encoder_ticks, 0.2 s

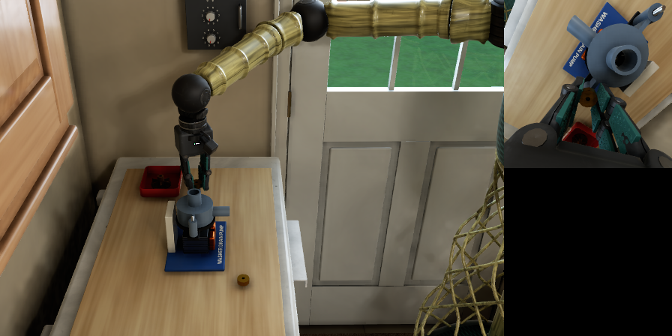R joints 79 45 94 82 -96 -84 125, 860 -270 1011, 0 0 -100, 100 2 0, 23. Torso joints 803. Base. Camera 1138 869 1738, -30 -81 -51, -94 35 0
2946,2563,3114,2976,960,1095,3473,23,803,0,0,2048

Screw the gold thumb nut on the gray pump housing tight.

2947,2564,3112,2978,959,1096,3460,37,803,0,0,2048
